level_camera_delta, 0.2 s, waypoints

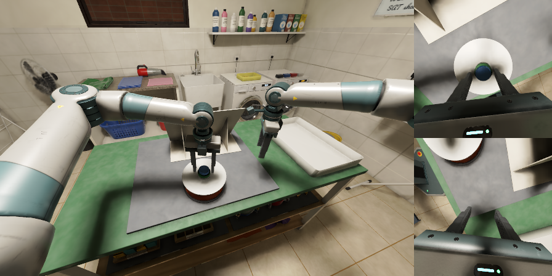R 248 438 477, 0 100 0, 21 0 98, 70. L -15 479 399, 0 100 0, 100 0 -8, 66. Base. Camera 598, 0 61 79, 100 0 0

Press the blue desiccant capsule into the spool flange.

R500500500500501500500 L480440460500501500500 B500500500
